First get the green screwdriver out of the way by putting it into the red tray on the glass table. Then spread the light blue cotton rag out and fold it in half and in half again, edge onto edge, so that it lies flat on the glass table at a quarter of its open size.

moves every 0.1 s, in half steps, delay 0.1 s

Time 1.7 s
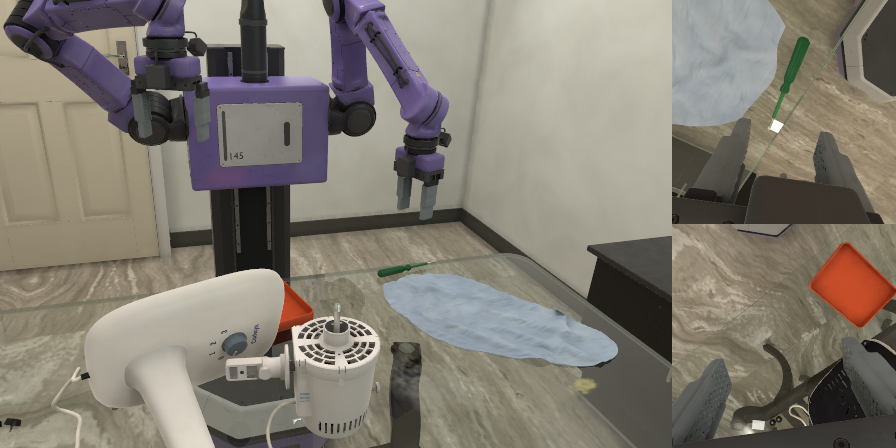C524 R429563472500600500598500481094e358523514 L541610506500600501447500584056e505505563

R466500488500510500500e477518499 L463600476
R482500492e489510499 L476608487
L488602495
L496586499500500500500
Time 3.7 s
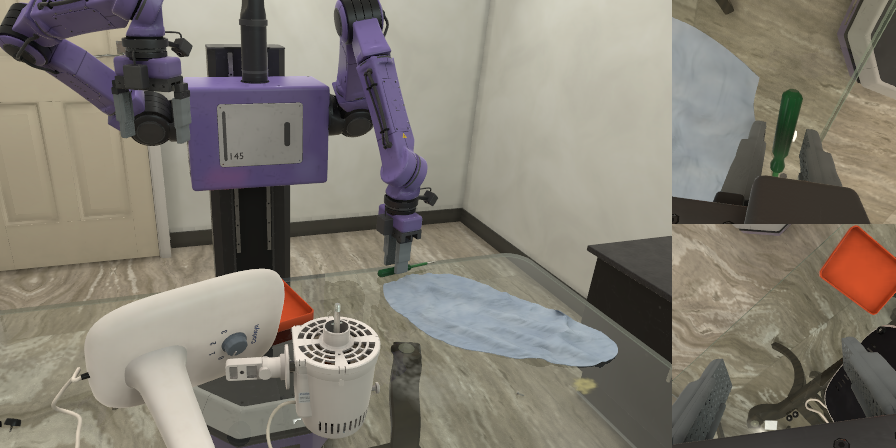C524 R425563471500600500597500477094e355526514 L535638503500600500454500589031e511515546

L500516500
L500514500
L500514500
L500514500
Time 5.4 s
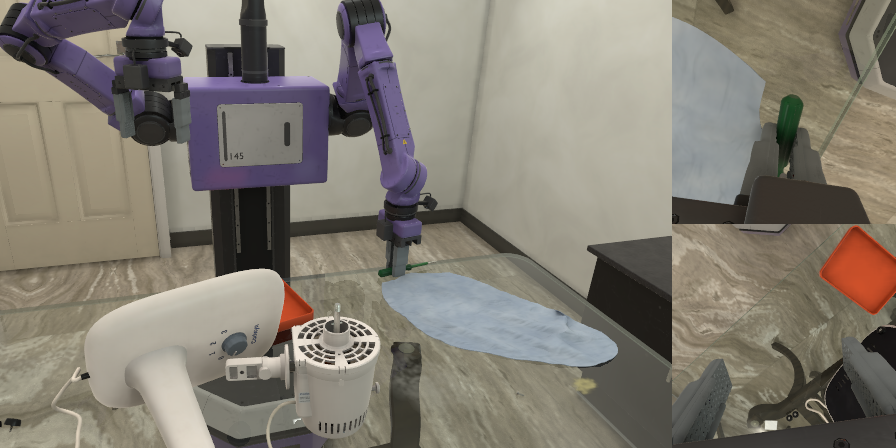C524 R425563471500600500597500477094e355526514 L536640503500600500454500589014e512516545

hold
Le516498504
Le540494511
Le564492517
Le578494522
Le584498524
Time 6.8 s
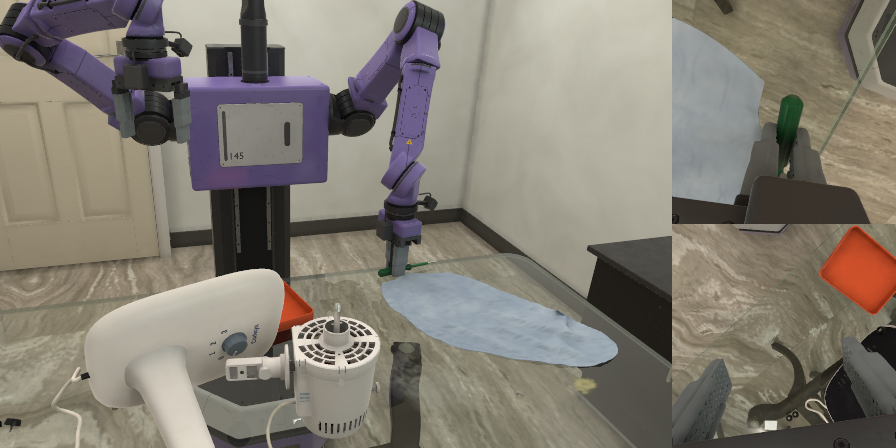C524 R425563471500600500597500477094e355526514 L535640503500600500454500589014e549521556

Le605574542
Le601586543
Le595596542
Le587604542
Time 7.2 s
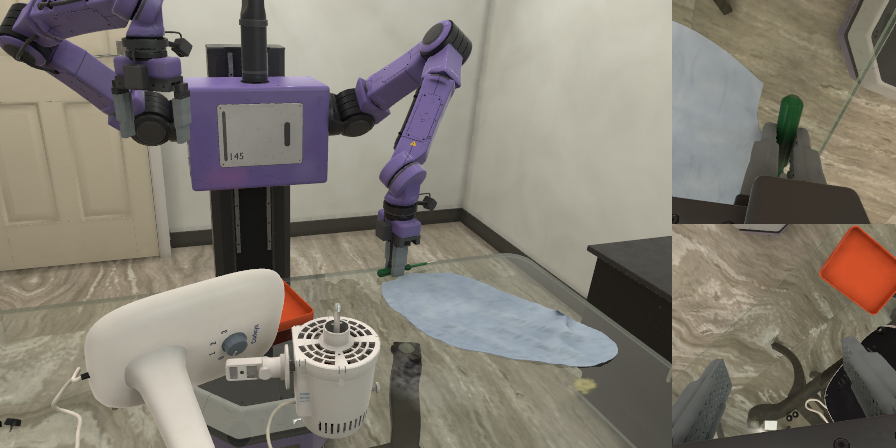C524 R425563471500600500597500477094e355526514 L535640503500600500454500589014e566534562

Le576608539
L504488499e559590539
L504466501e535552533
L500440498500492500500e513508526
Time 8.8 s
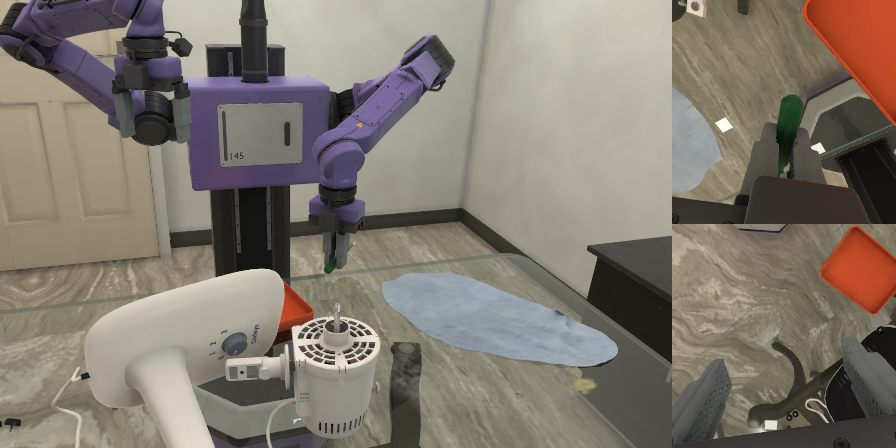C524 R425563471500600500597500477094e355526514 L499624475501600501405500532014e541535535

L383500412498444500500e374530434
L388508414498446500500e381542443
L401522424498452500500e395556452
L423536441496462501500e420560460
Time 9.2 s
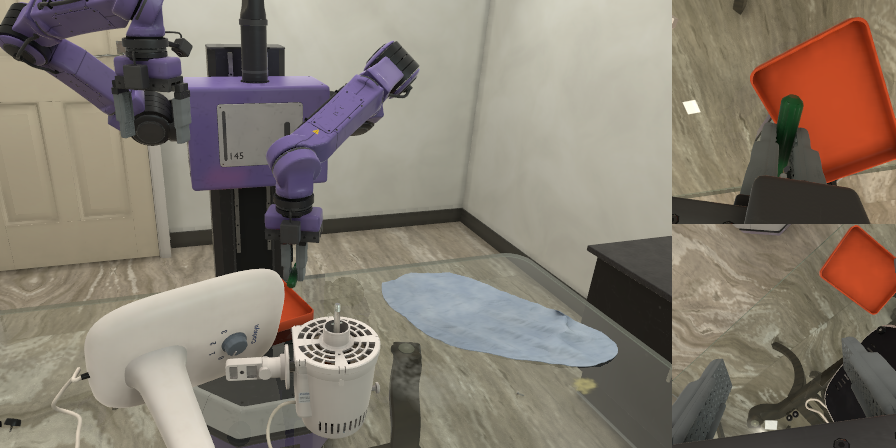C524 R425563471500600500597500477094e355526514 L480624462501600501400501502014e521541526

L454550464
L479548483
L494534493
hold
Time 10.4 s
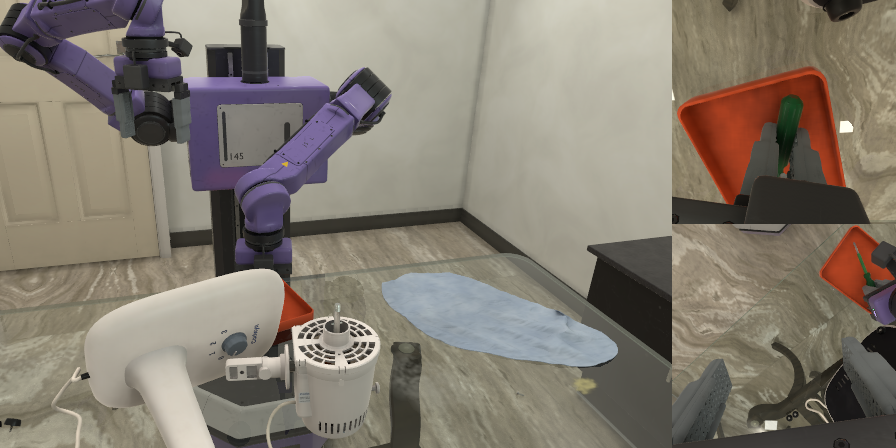C524 R425563471500600500597500477094e355526514 L472638456500600500401500489015e514551521

L500514502
hold
hold
hold
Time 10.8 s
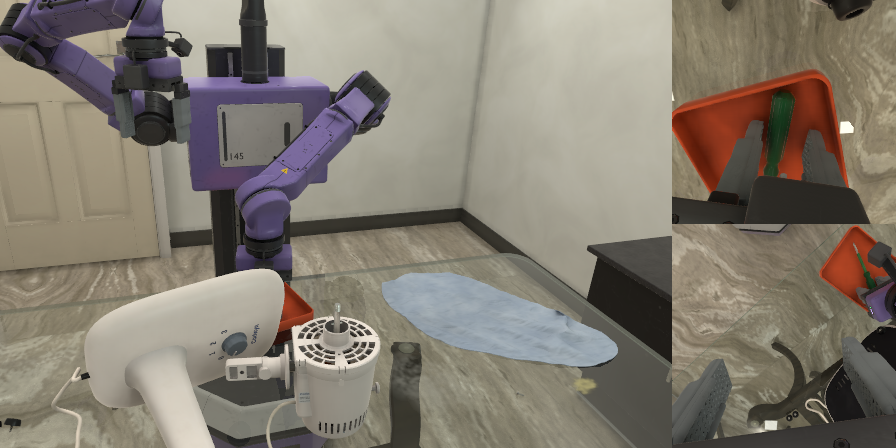C524 R425563471500600500597500477094e355526514 L472639456500600500401500489036e514552521

R502500500 L500496500
R513506501500506498500 L500476500
R529512501501512498494 L502452500
R556526501502524493500 L507420502500506500500
R582536500504536491494 L518400508500514500500e530450521
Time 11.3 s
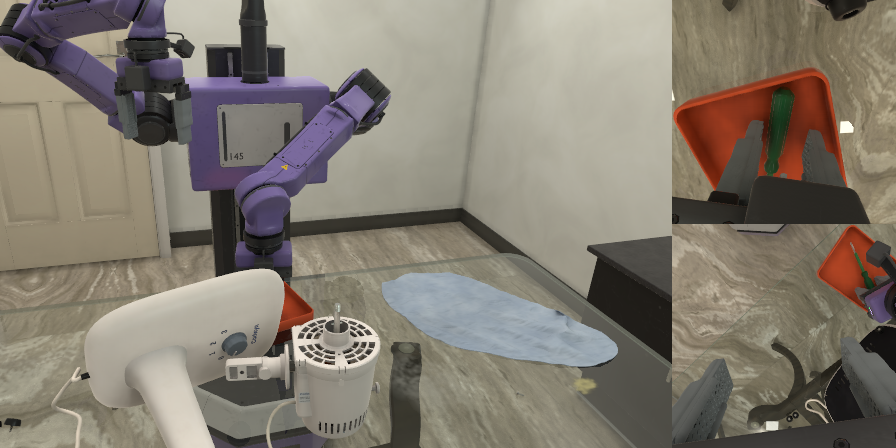C524 R427564471501600500596499473088e357526512 L472635456500600500401500489036e515548522

R605548501505546488500 L551410524500520502500
R622554501507552486495 L585438543502526500503
R632558500506556484500 L612466554502528500500
R636560499506558482494 L625482562502528500500e615464556
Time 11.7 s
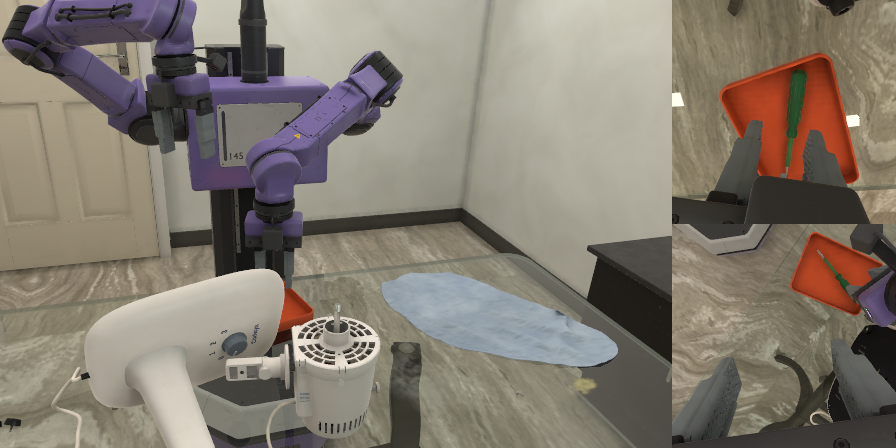C524 R443571470507600502587495451077e366527504 L481622459500600499400500500039e526539528

R636562499506558482500 L629492565500526500500
R636562499506560482495 L630496567500526500500
R636562499506560482500 L632498566502526500500
R636560499508560482494 L632498566502526500503e604498577
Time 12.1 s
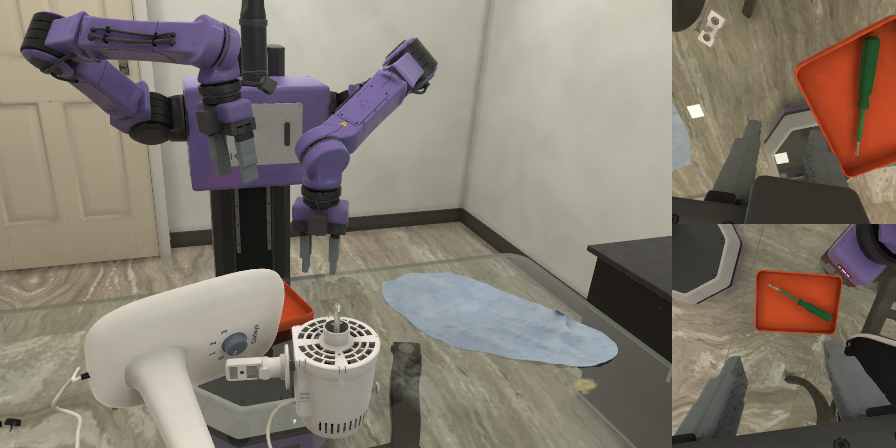C524 R464581469516599501566490426066e379529497 L501620469500600499401500514039e544535538

R635560497508558482500 L632498566502526500500e600506580
R635560497506558482494 L632500566502526500500e597514585
R635560497506558482500 L632498566502526500500e590518589
R635560497506560482495 L632500566502526500500e583524593
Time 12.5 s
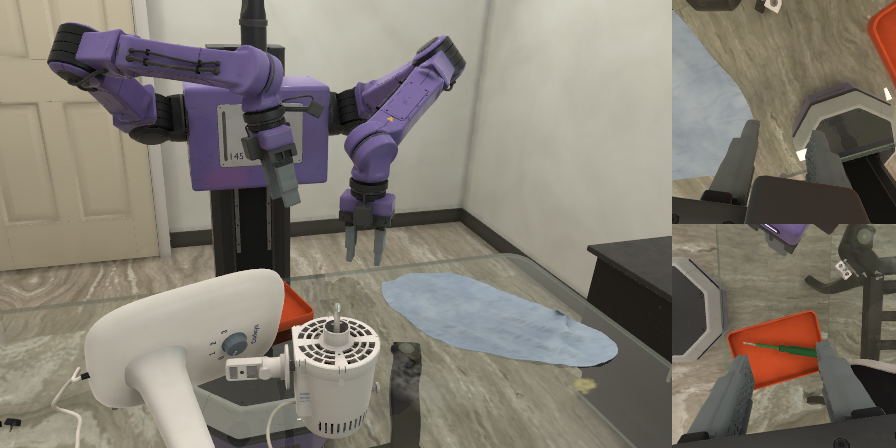C524 R486590469525597498539489409054e393533492 L522620479500600499404500528042e560536551

R635560497506560482500 L632498566502526500500e576528597
R635560495506558484494 L632500566502526500503e569534596
R635560495506558484500 L632502566502526500500e561538598
R633560496506558482495 L627508565502526500503e554546594
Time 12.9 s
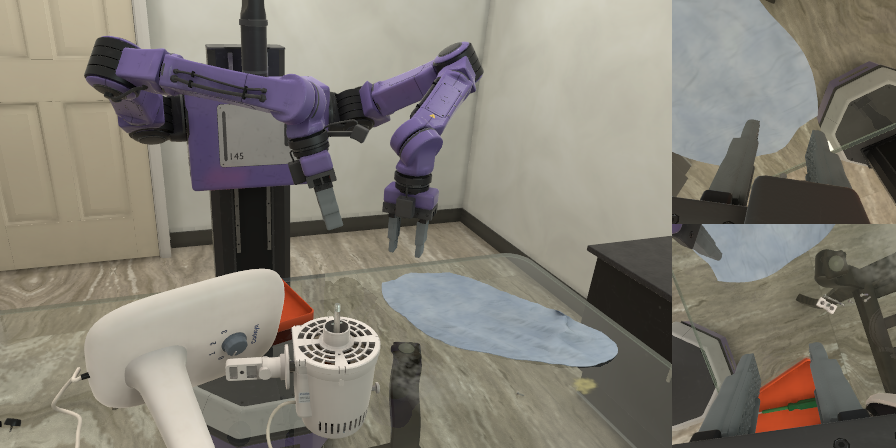C524 R507600468531595493507490401043e411539491 L543619488499600499409500541045e572541566

R633560496504560483500 L613526556502524500500
R630560494504560483494 L594546547501520498500
R628564493504562483500 L564570532
R620566493506560482500 L538582519
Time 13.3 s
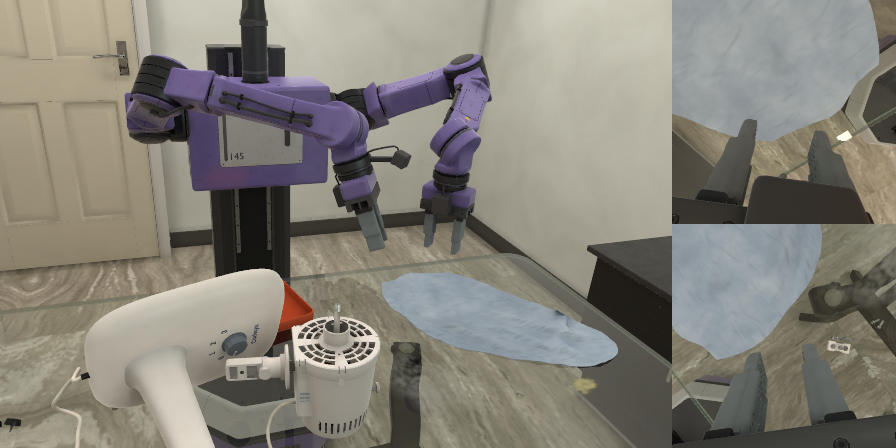C524 R528609467535592485474494404032e430548496 L560623497500600500415500552046e578549576

R587550495503544487500e581570537 L517566510
Re543558514
Re511548495
Re494546485
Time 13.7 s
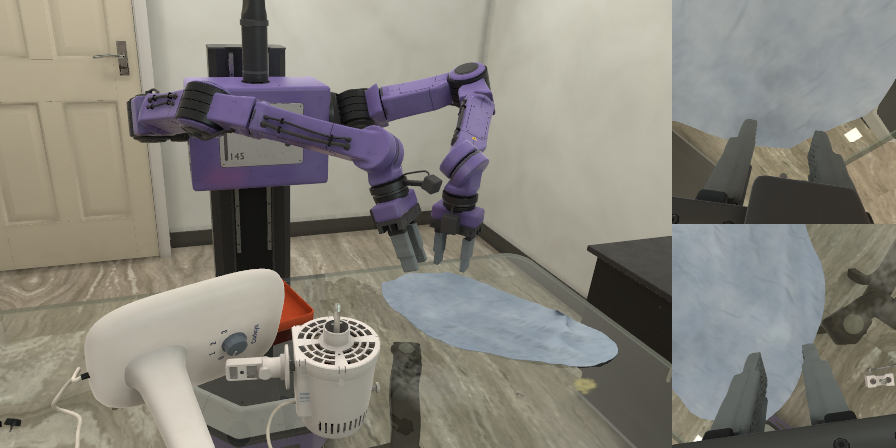C524 R541617466537591479453498412032e440558499 L564633498500600500416500554046e579551576

R500500498500502498500e494546483
R503502497500502498497e493548487 L500502500
R516524498500506498497e511558503 L500516500
R528552497501510498500 L500532500e502514493
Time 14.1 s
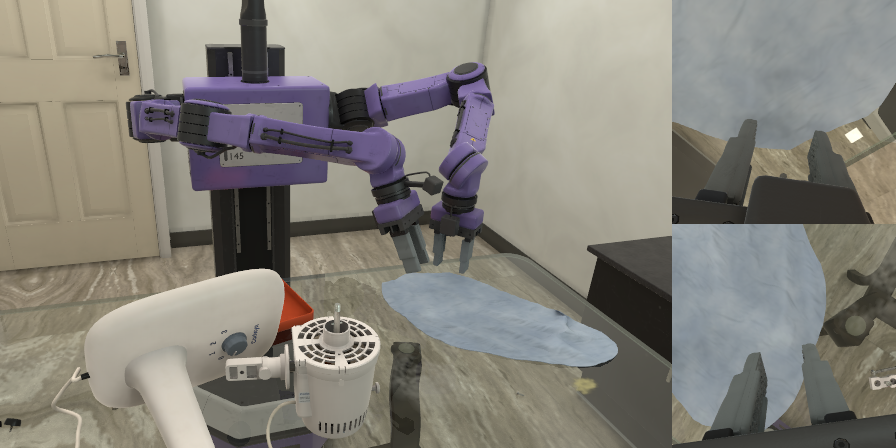C524 R541617466537590478452499412029e439566498 L564633498500600500416500554046e579551576

R529578499 L500532500
R523590501
R513584501
R504570501
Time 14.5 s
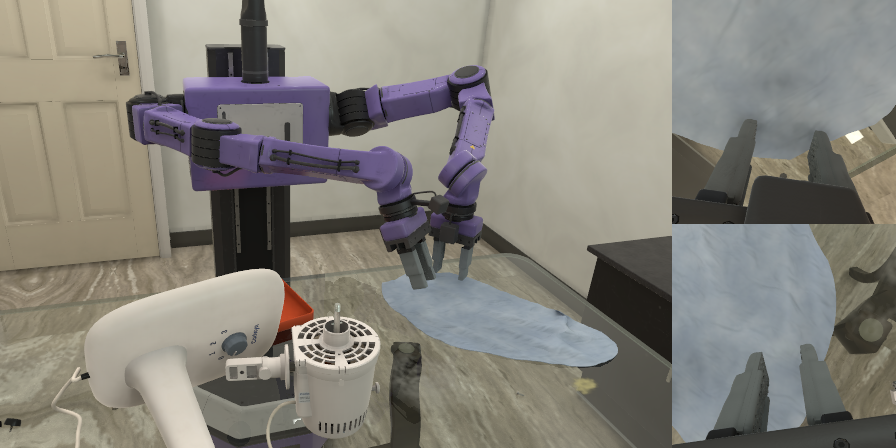C524 R546630465537590478448500414029e445575502 L564638498500600500416500554046e579553575

R500546500
R498526500
hold
hold
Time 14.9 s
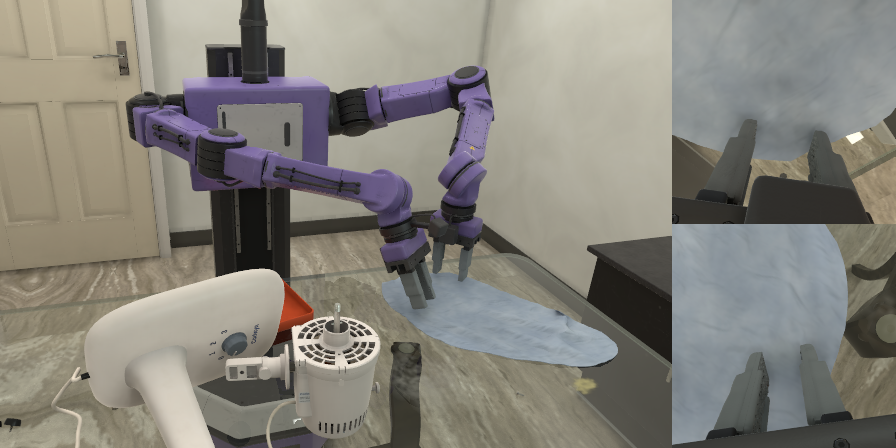C524 R546636465537590477448500414029e445578503 L564638498500600500416500554046e579553575

R500500500
hold
hold
R500508500 L500508500
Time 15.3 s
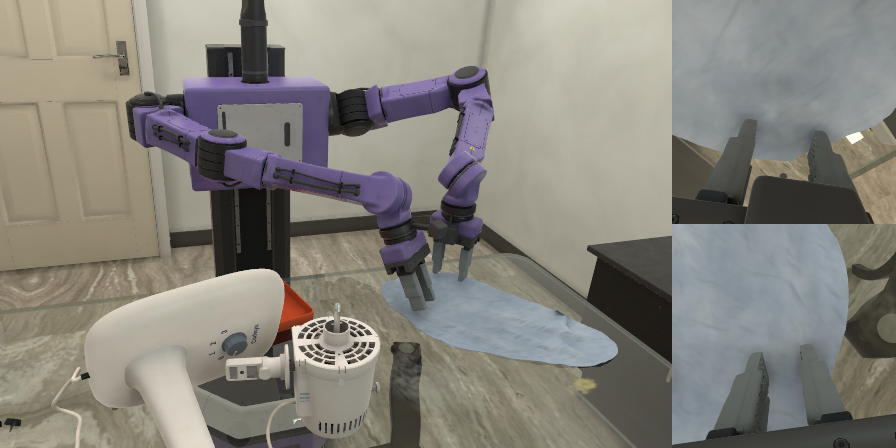C524 R546636465537590477448500414029e445578503 L564638498500600500416500554046e579553575

R500516500 L500516500
R500520500 L500520500
R498518500 L500516500
R494512500 L497510505
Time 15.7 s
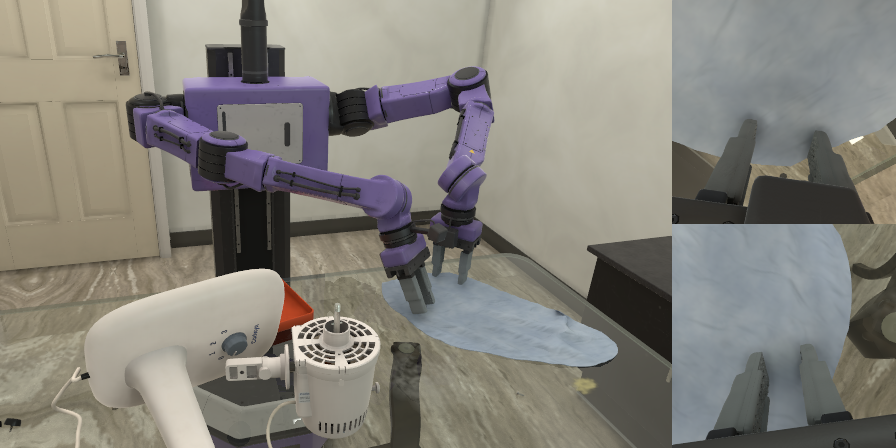C524 R546639465537590477448500414029e446580503 L564641498500600500416500554046e579554574

R485506499 L495506512
R479504499 L490502519
R476504502 L489502521
R474504504 L485502522
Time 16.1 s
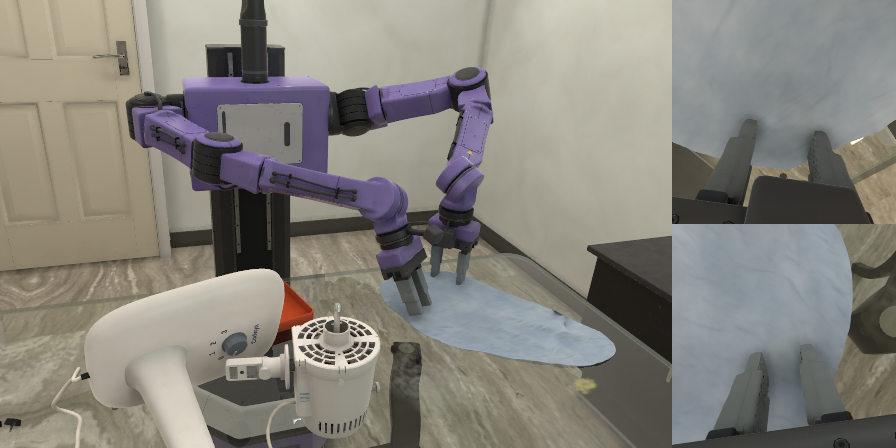C524 R543639466538590477448500414029e442579500 L562641501500600500416500554046e580554576

R476504510 L483502521
R475504515 L478502520
R477504514 L480502517
R479504514 L481502515
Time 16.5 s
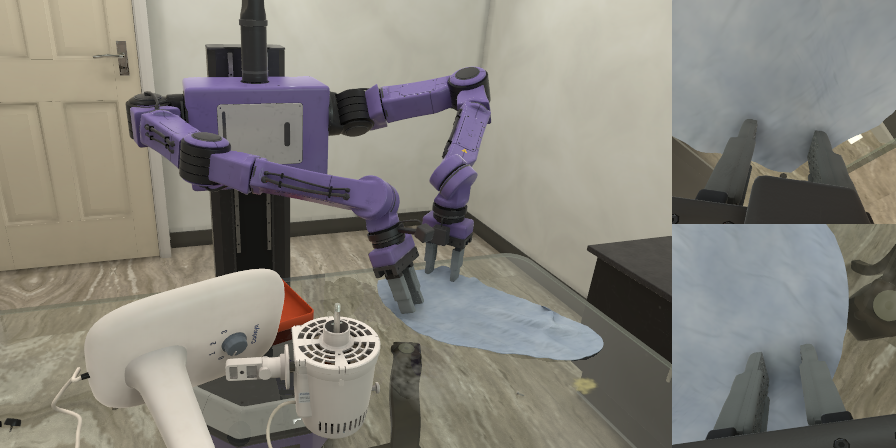C524 R540639468538590477448500414029e437578496 L560641504500600500416500554046e580554578

R484504510 L484502512
R489504507
hold
R496504501
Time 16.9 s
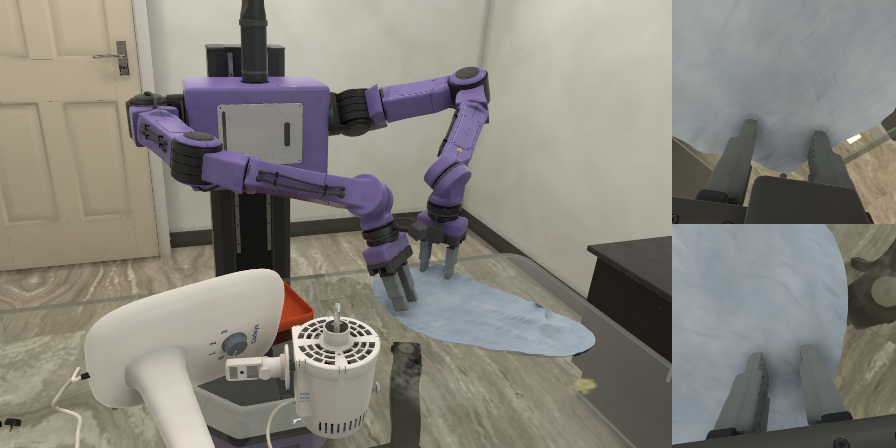C524 R538639469538590477448500414029e435578494 L558641505500600500416500554046e581554579

hold
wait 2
R496478501501500504500 L500488500500500500497
R490452502503500505500 L498474499e502500510
R474416504504500509500 L489458497
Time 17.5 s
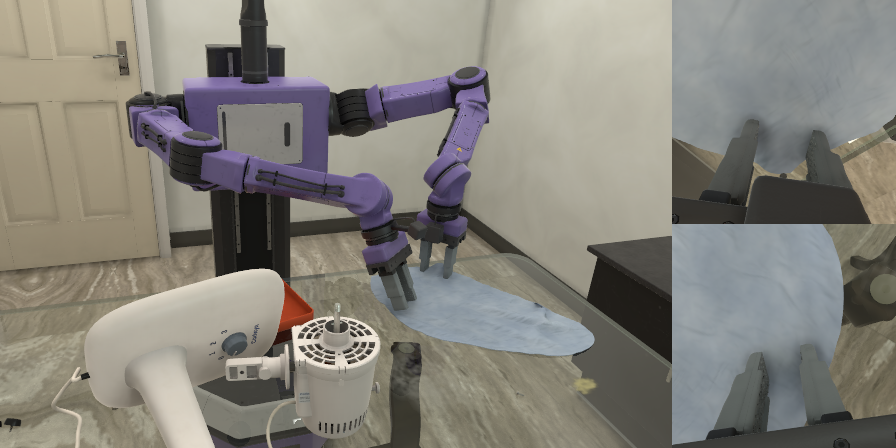C524 R537637469536590478448500414029e435576494 L558640505500600500416500554043e581554580

R450398506507500513500 L474452494
R411400506511500518500 L456452488500498498500
R375416502511500520500 L442458481500498498497
R346432501514500521500 L428468477
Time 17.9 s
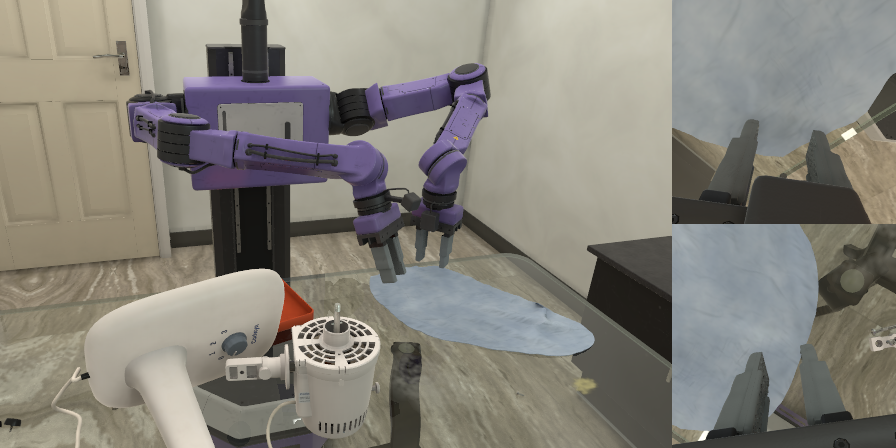C524 R526622470529594482448500414029e427566489 L552632504501600500415501553040e579550578

R331446499514500521500 L418480475498498499500
R323452501514500521500 L411490475e471468441
R323454501512500522500 L409494473498498499497e468470436
R321456501512500522500 L409498475500498500500e465474434
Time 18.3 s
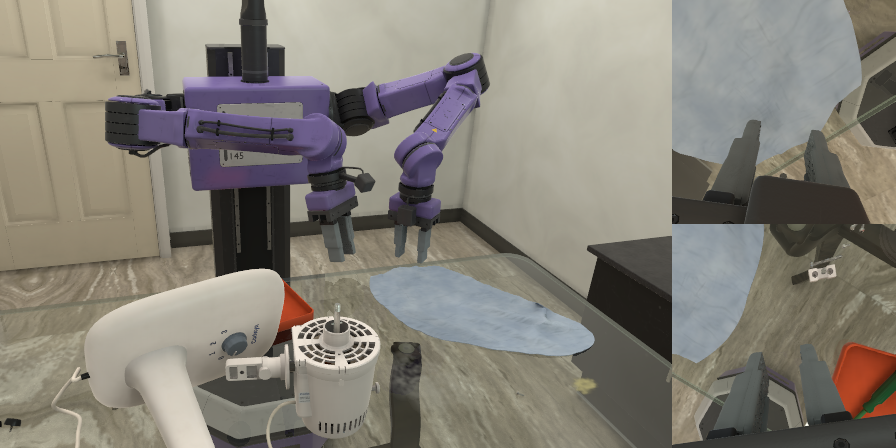C524 R500614470519597488448500414029e405557484 L539630500502600499415502552037e575545569

R321454501514500521500 L414500478500498500500e464476437
R321456501514500521500 L421506482500498500500e468482444
R323456503514500521500 L433510486
R336460502511500520500 L449518494
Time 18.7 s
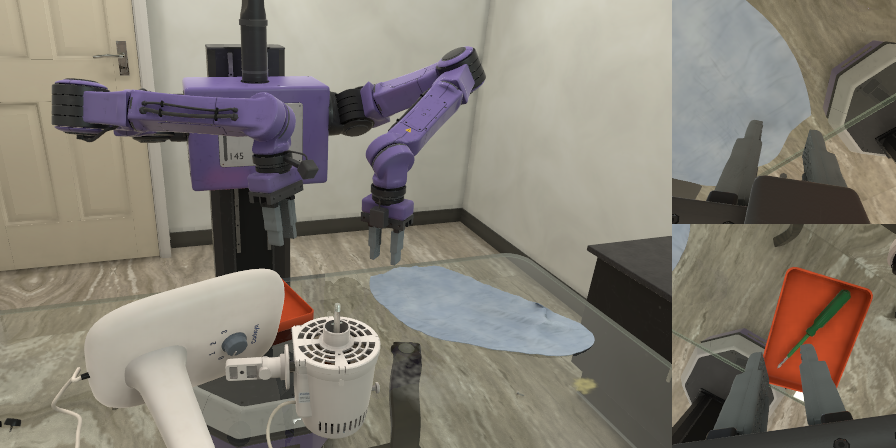C524 R472606471509599494448500414029e384552485 L526630497503600499414503551037e569541560

R356464501511500518500 L463522501
R391472502508500515500 L478518503
R426480502507500511500
R459490502
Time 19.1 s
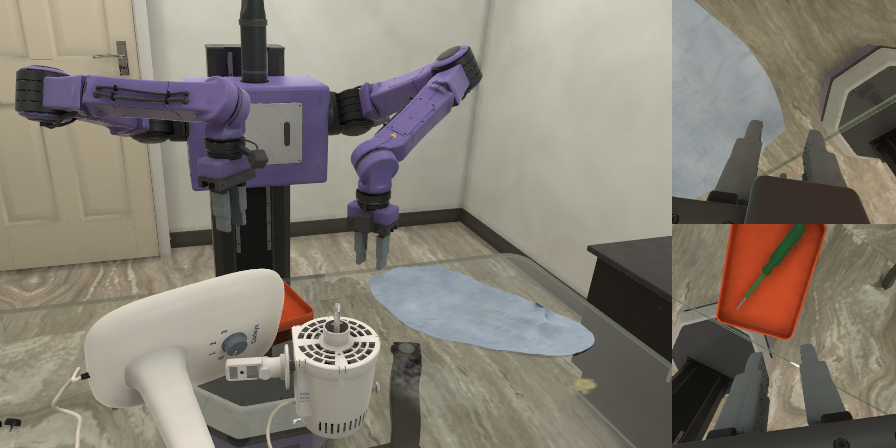C524 R453601471502600499448500414029e370548489 L521633497502600499414503551037e567541556

R480496501
hold
hold
hold
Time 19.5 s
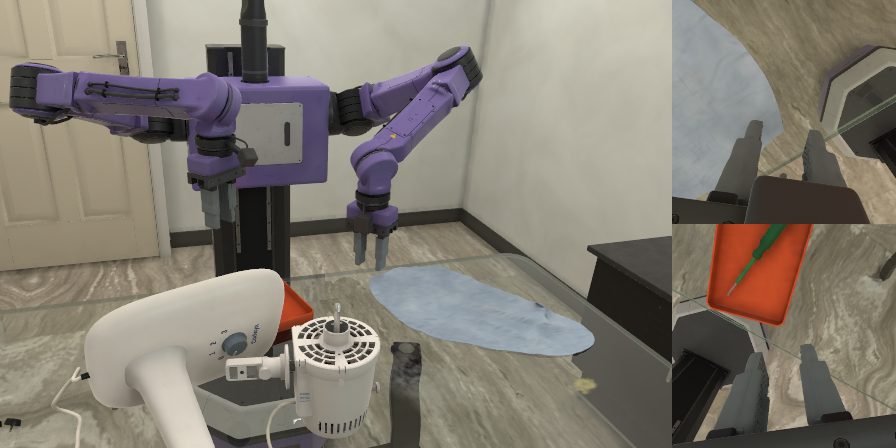C524 R450601471500600500448500414029e368548490 L521633497502600499414502551037e567541556

hold
L507514504
L515526509
L518536514
L518536514
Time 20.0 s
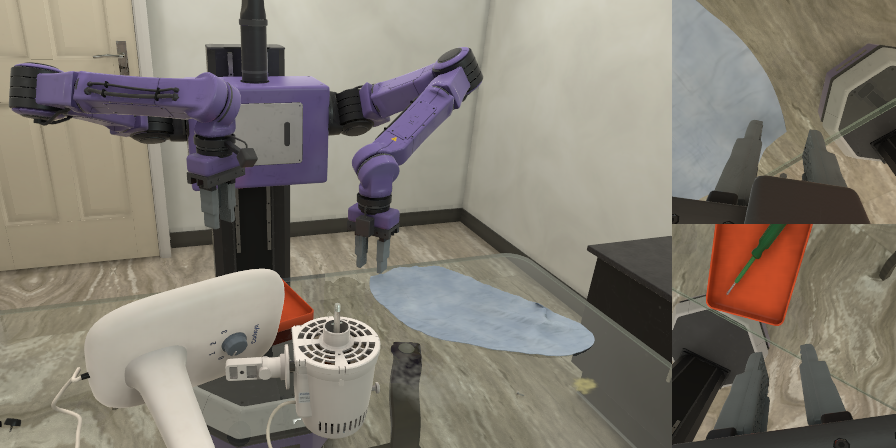C524 R450601471500600500448500414029e368548490 L523636498502600499414502551037e568542557

L513534511
L508528506500500500493
L504518501
L506510499500500500486
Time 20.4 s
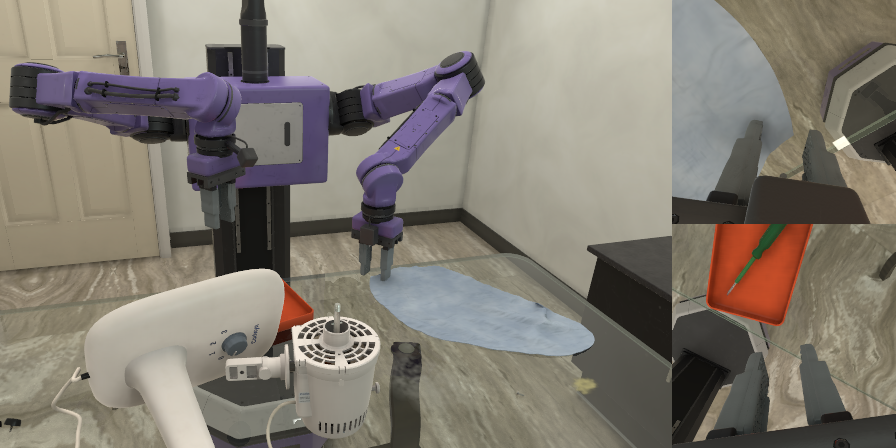C524 R450601471500600500448500414029e368548490 L525641499502600499414502551037e569544557

L507506496
L511506495500500500480
L511506495
L513506495500500500492e507512502
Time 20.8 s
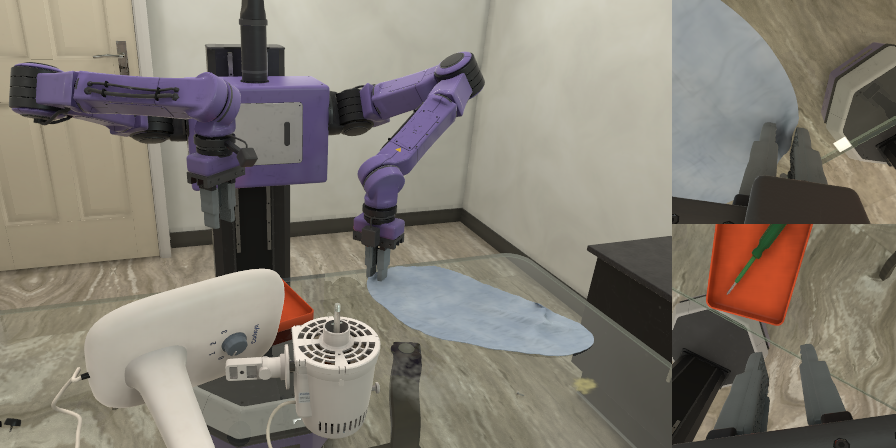C524 R450601471500600500448500414029e368548490 L526641499502600499414503551015e569544557

L513506493500500500492
L513506493500500500495
L513506493
L511506493
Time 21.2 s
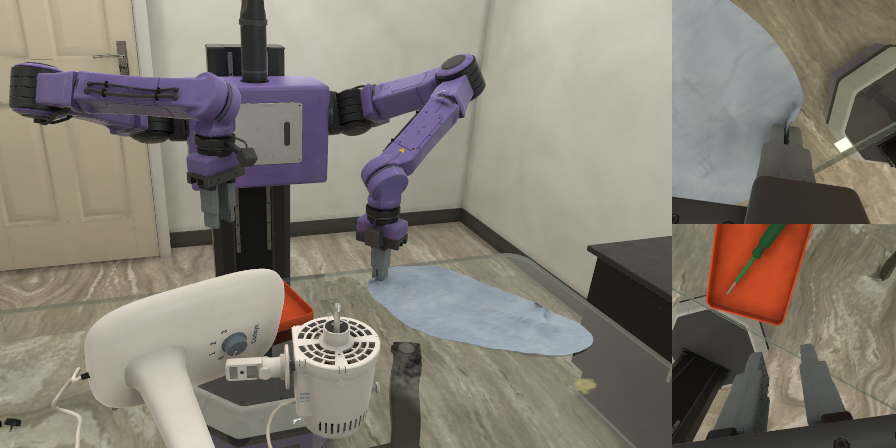C524 R450601471500600500448500414029e368548490 L527641497502600498414503551002e570545557

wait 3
L504506499
hold
hold
L488496509
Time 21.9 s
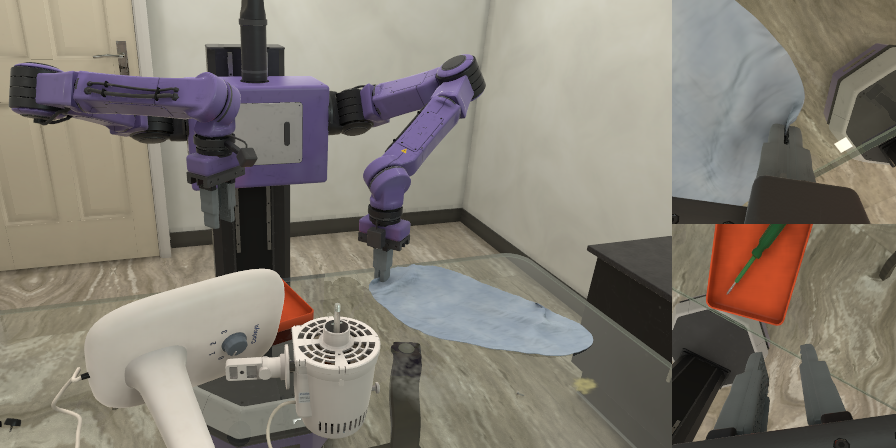C524 R450601471500600500448500414029e368548490 L528641497502600498414503551002e570546557

L472488519
L452486530
L441484535
L453482528
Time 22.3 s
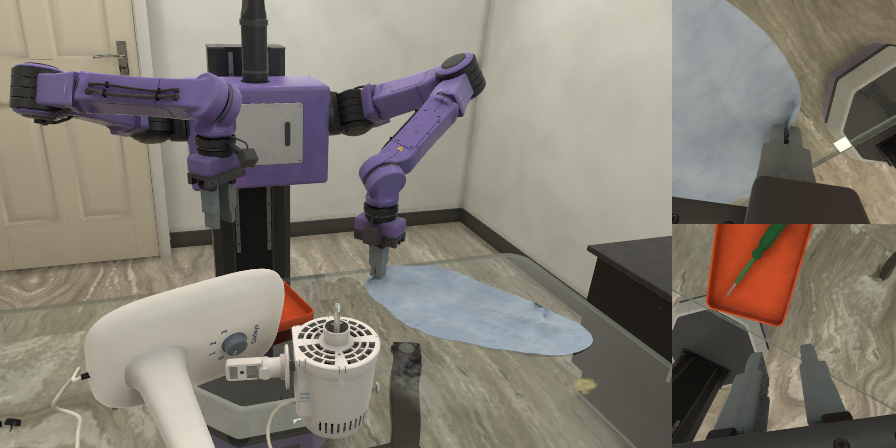C524 R450601471500600500448500414029e368548490 L524639500502600498414503551002e569543557

L477480514
L505480497503500505500e510504514
L525480485507500511500
L539484476514498521500
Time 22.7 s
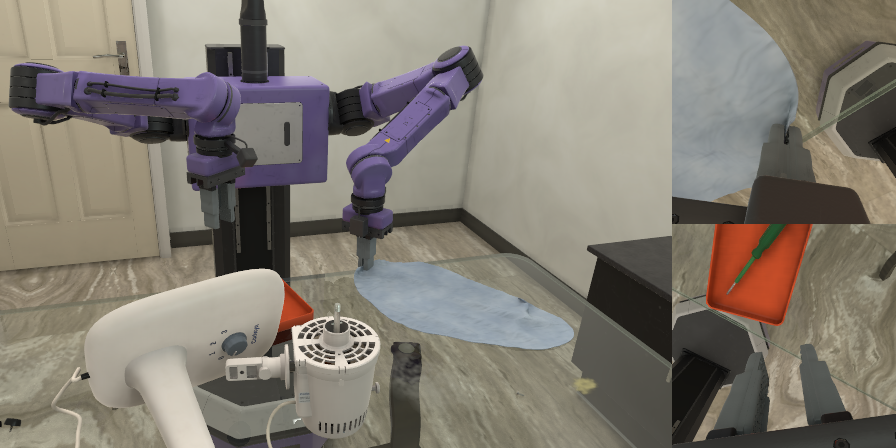C524 R450601471500600500448500414029e368548490 L520636502501600499414502551002e569542558

L547486472519498528500
L549488471523500535500
L548490470524500539500
L548488470525500541500
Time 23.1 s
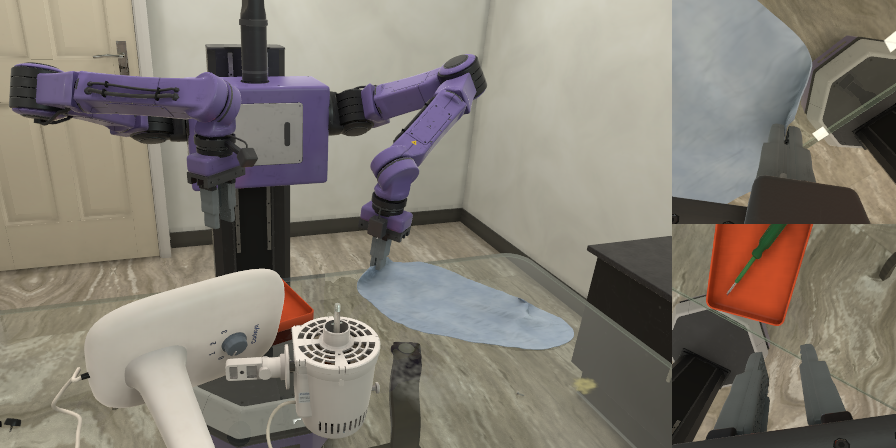C524 R450601471500600500448500414029e368548490 L528634497484598512416480550002e572548560

L550488469525500541500
L550484469525500541500
L550482469522500540500
L559476463515500529500
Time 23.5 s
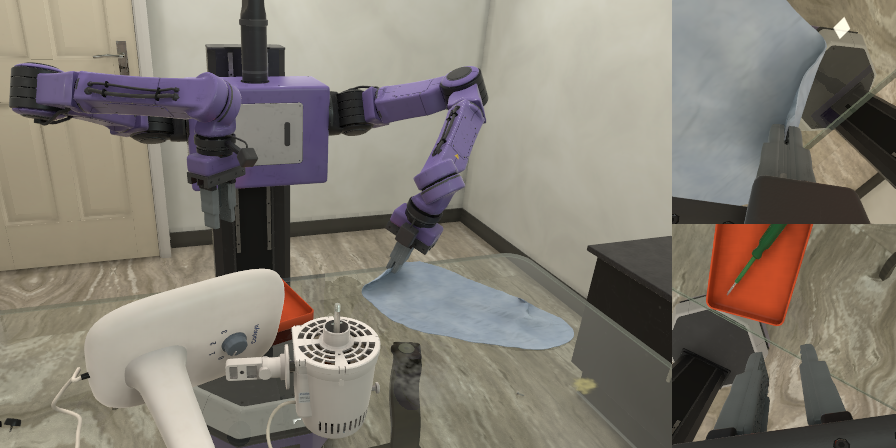C524 R450601471500600500448500414029e368548490 L535632493465591524422458546002e572554556

L569472456505500513500
L584464448494500493500e486502477
L595456441484500475500e488490484
L602454438479500466500
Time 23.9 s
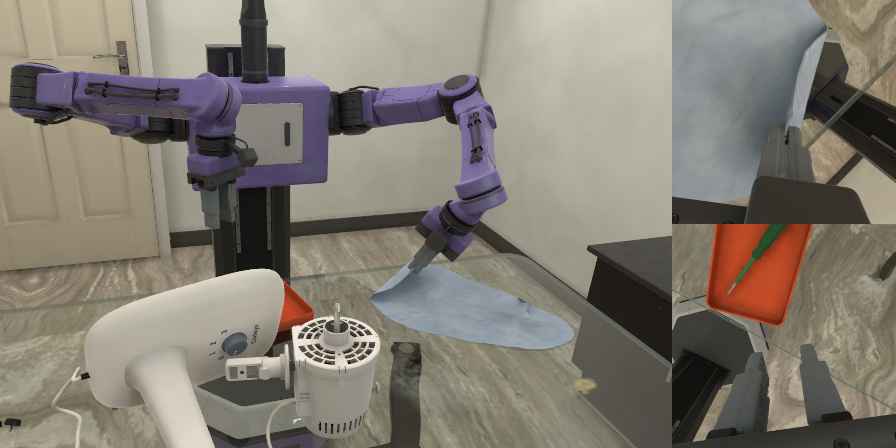C524 R450601471500600500448500414029e368548490 L546628485459587526425452544002e570555551

L605452435476500461500
L607456434475500459500
L609460432473500457500
L609468432472500455500
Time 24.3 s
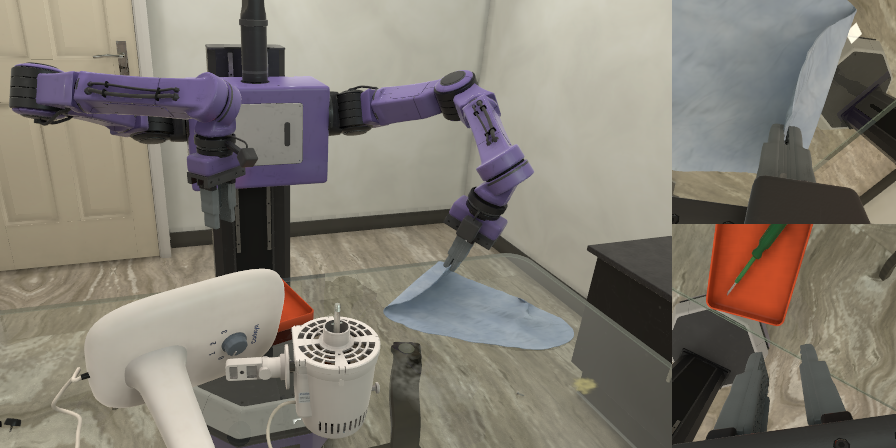C524 R450601471500600500448500414029e368548490 L563621475477596515417473549002e567552549

L609480432472500455500
L609500434472500455500
L609520434475498457500
L602538438475500459500e492530475
